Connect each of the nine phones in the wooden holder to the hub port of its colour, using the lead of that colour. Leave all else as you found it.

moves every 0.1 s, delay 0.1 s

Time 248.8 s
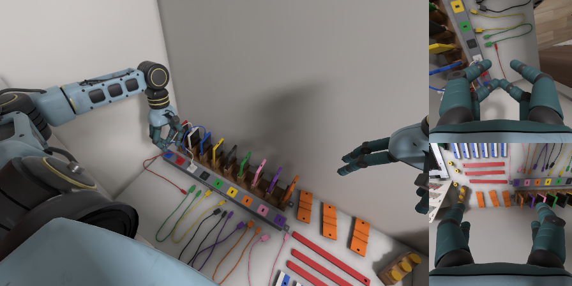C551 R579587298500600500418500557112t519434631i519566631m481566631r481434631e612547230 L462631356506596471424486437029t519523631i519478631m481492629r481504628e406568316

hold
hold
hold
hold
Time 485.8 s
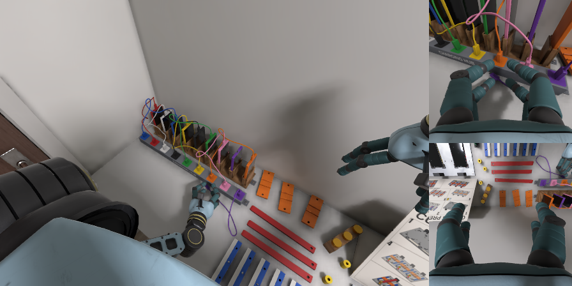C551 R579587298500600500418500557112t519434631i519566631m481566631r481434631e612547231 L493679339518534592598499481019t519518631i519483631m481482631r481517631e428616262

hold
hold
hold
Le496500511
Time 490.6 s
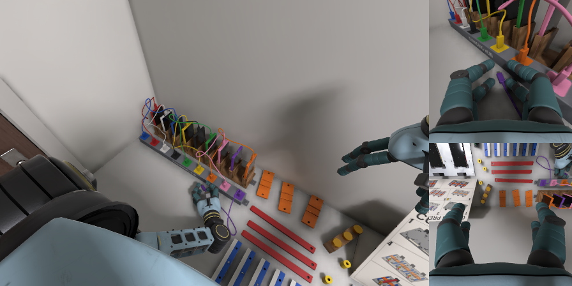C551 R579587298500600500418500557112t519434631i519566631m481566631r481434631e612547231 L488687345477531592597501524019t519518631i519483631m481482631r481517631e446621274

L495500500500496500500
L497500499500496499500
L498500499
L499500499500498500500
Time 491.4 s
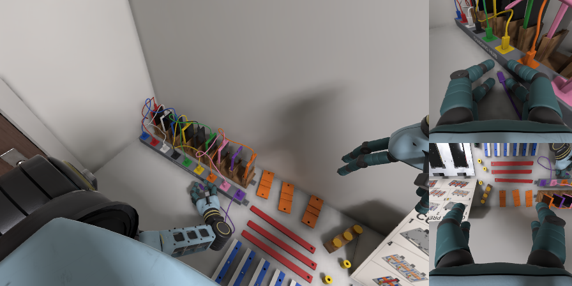C551 R579587298500600500418500557112t519434631i519566631m481566631r481434631e612547231 L487687345471531591595501530019t519518631i519483631m481482631r481517631e447621274

L501499502500501500500
L500499503
L498499504
L497499504
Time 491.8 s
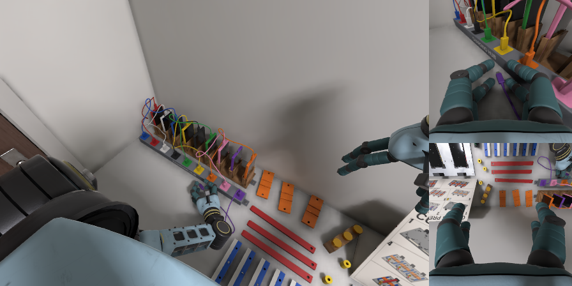C551 R579587298500600500418500557112t519434631i519566631m481566631r481434631e612547231 L487687346472531591596501529019t519518631i519483631m481482631r481517631e447621275

L496500504500499500500
hold
L498500501500498500500
hold
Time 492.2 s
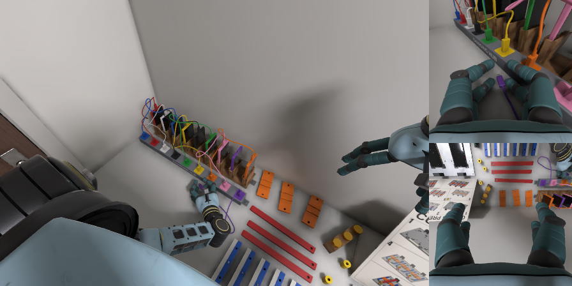C551 R579587298500600500418500557112t519434631i519566631m481566631r481434631e612547231 L486687348471531590595501530019t519518631i519483631m481482631r481517631e447621275

L499500499
L499500499
hold
hold
L499500499501496499500t500495500i500505500m500505500r500495500
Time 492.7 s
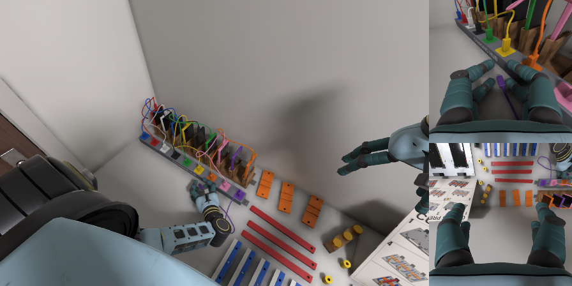C551 R579587298500600500418500557112t519434631i519566631m481566631r481434631e612547231 L486687348470531590595501531019t519518631i519483631m481482631r481517631e448621275

L499500499501493500500
L500500499500494500500t500495500i500505500m500505500r500495500
Lt500497499i500505498m500506498r500495498
Lt500493497i500512495m500513495r500487495
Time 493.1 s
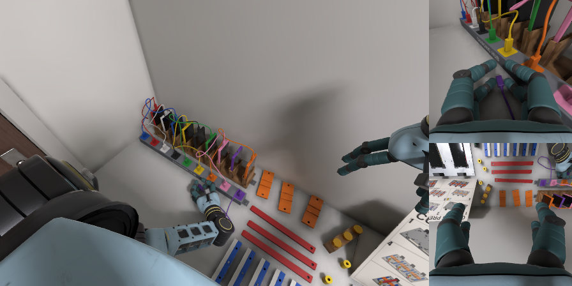C551 R579587298500600500418500557112t519434631i519566631m481566631r481434631e612547231 L486687347465531588593501537009t519513631i519487631m481486631r481513631e451621275

Lt500489495i500517492m500519491r500482491
Lt500492496i500513494m500516492r500484493
Lt500496498i500507497m500515493r500486494
Lt500509503i500493504m500506500r500495500
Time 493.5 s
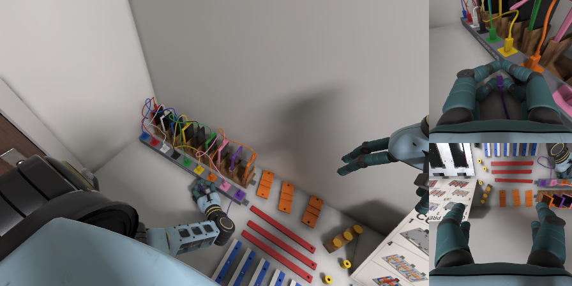C551 R579587298500600500418500557112t519434631i519566631m481566631r481434631e612547231 L486687347465531588593501537000t519507628i519496628m481488631r481511630e451621275

Lt500515503i500490503m500512495r500488495
Lm500513494
L499500499i500492501
Li500492500m500513494
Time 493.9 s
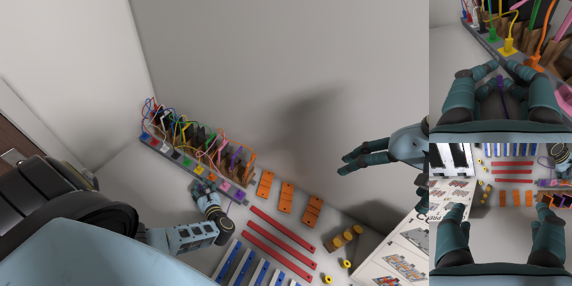C551 R579587298500600500418500557112t519434631i519566631m481566631r481434631e612547231 L486687347465531588593501537017t519521631i519487631m481488631r481511631e451621275

Li500492501
Li500493501
hold
hold
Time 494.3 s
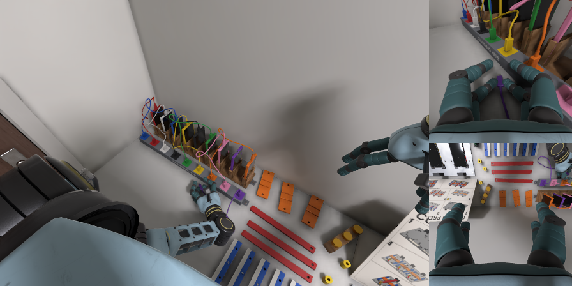C551 R579587298500600500418500557112t519434631i519566631m481566631r481434631e612547231 L486687347465531588593501537027t519522631i519479631m481488631r481511631e451621275

hold
L499496499e497499503
L499491498e493499502
L500484497500501500500
L501479495500503500500
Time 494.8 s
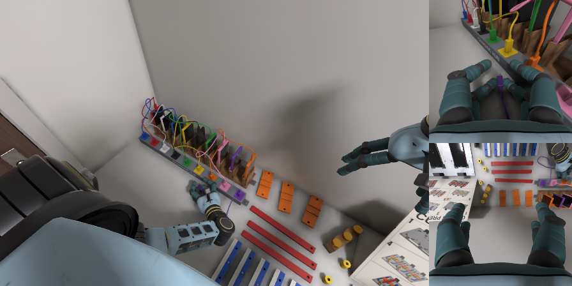C551 R579587298500600500418500557112t519434631i519566631m481566631r481434631e612547231 L486686347465531588593501537028t519522631i519478632m481488631r481511631e449621275

L501477493500504500500
L500478493500504500500
L500483494500504500500
L500488496
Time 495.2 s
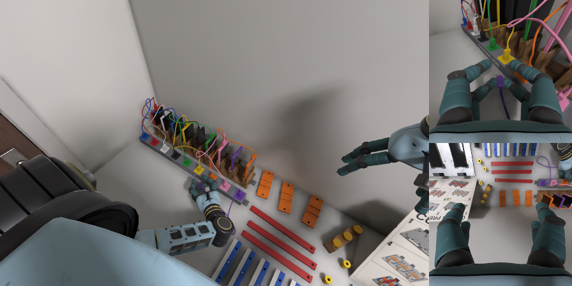C551 R579587298500600500418500557112t519434631i519566631m481566631r481434631e612547231 L486678345469532589595501533028t519522631i519478632m481488631r481511631e442620273

L500493497
hold
hold
hold
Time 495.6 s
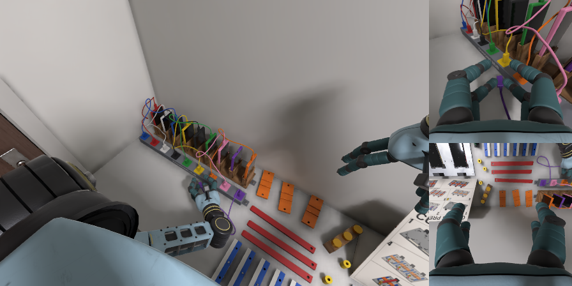C551 R579587298500600500418500557112t519434631i519566631m481566631r481434631e612547231 L486676344470532590595501531028t519522631i519478632m481488631r481511631e440620272

L501497498500505499500
L502494497500511499500
L502491495499517499500
L503489493499522500500e461487508
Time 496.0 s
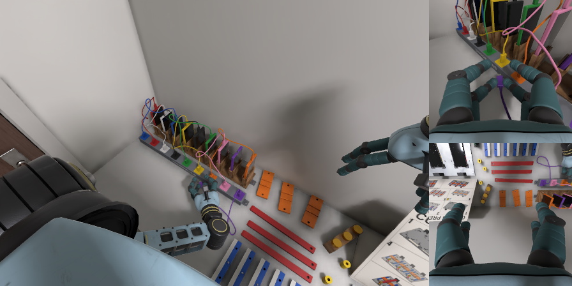C551 R579588298500600500418500557112t519434631i519566631m481566631r481434631e612547231 L487674343480533592598500521028t519522631i519478632m481488631r481511631e434618272

L504487492499526500500
L505485492499529500500
L505485491499530500500
L506485491498531500500
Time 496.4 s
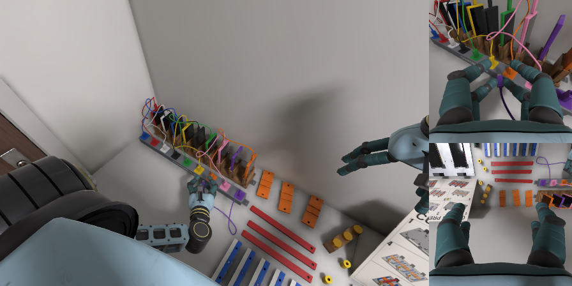C551 R579587298500600500418500557112t519434631i519566631m481566631r481434631e612547231 L490669341512534593599500487028t519522631i519478632m481488631r481511631e419611277

L506485491498531500500
L506484492498531501500
L506483493498531501500
L507483494497531501500
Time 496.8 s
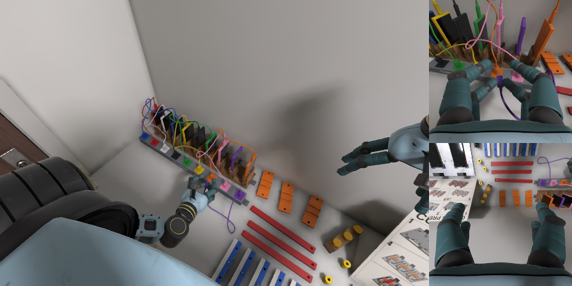C551 R579587298500600500418500557112t519434631i519566631m481566631r481434631e612547231 L493664338545537581587500451028t519522631i519478632m481488631r481511631e406599287

L507483495497531502500
L508483496496530502500
L509482497495530503500
L510482499494530505500
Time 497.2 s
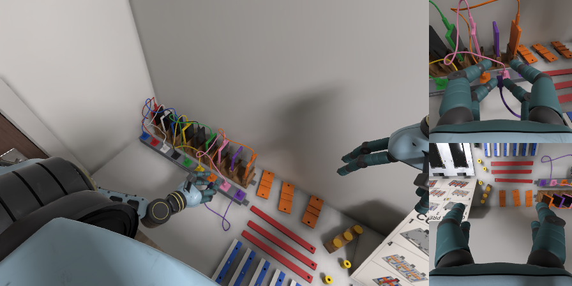C551 R579587298500600500418500557112t519434631i519566631m481566631r481434631e612547231 L497658335570542557564499423028t519522631i519478632m481488631r481511631e400585298

L511481500494529507500
L512481502494529508500
L513480504493528510500
L514480506493527512500e509477524
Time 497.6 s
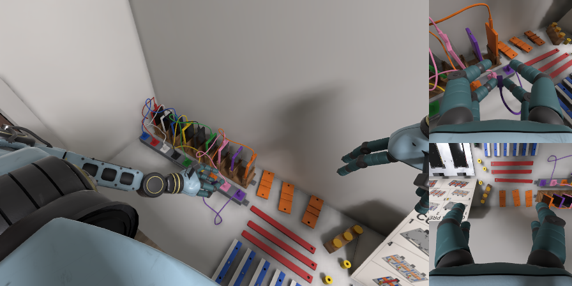C551 R579587298500600500418500557112t519434631i519566631m481566631r481434631e612547230 L501652335581553526533497405028t519522631i519478632m481488631r481511631e400573307

L515479507493526515500
L516478509493525516500
L516480511494523519500
L517481512496522520500
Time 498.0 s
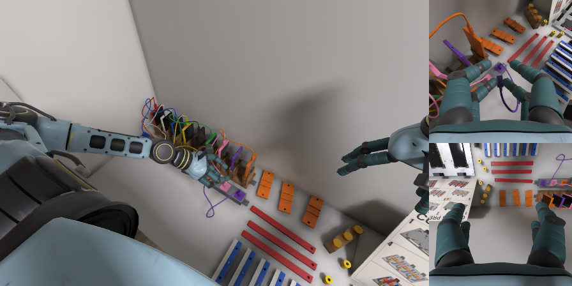C551 R579587298500600500418500557112t519434631i519566631m481566631r481434631e612547230 L506646337573569496503491400028t519522631i519478632m481488631r481511631e404570314

L517481512498522521500
L517482512499521522500
L517484511501521523500
L517486511503521523500
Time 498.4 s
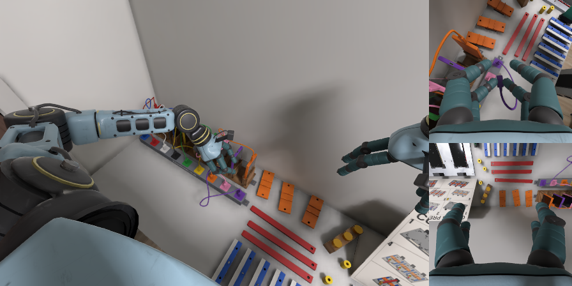C551 R579587298500600500418500557112t519434631i519566631m481566631r481434631e612547230 L512640341549584479479487403028t519522631i519478632m481488631r481511631e417579321

L517488511505521522500
L517489512508520522500
L516492513511519522500
L515495515514518521500
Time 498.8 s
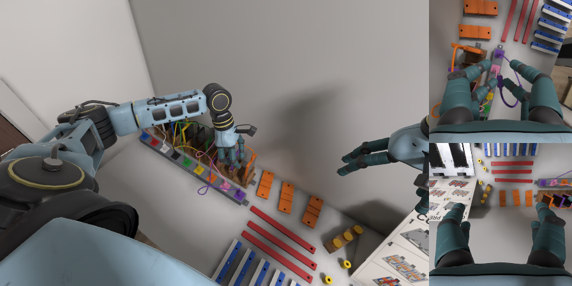C551 R579587298500600500418500557112t519434631i519566631m481566631r481434631e612547230 L517637346519596478459487410028t519522631i519478632m481488631r481511631e435582328

L515499517517516520500e549493513
L514504519519515519500
L514509522521513519500
L514514524520512519500
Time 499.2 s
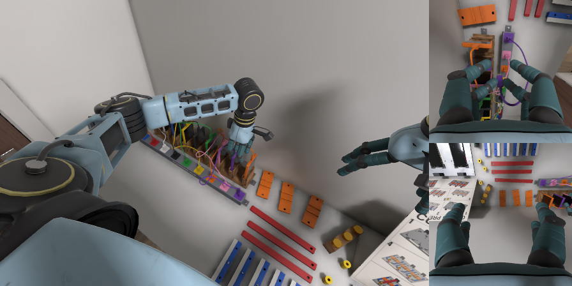C551 R579587298500600500418500557112t519434631i519566631m481566631r481434631e612547230 L521638354493600498445494417028t519522631i519478632m481488631r481511631e452580332

L513520522516508519500
L512525519510504517500
L509524514505501513500
L505520509502499509500
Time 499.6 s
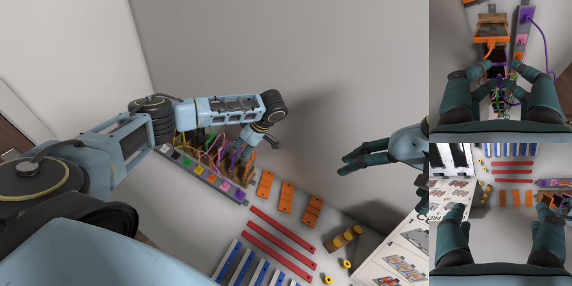C551 R579587298500600500418500557112t519434631i519566631m481566631r481434631e612547230 L525645362472595512441493419027t519522631i519479631m481488631r481511631e468580330

L502513504
hold
hold
hold
